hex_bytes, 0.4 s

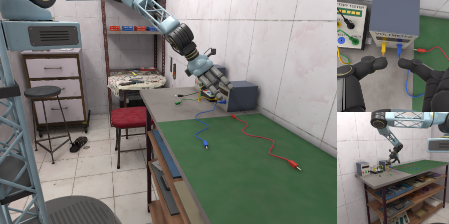R 212 287 1026, 58 80 12, 28 -6 -96, 20, tips 0 -23 157, 30 120 161, 0 20 160, -30 119 162. Camera 1242, 1 37 93, 100 -2 0

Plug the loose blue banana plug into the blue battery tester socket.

638B6C6919AE4B8466DF380080080080080080080080080080081A7EE
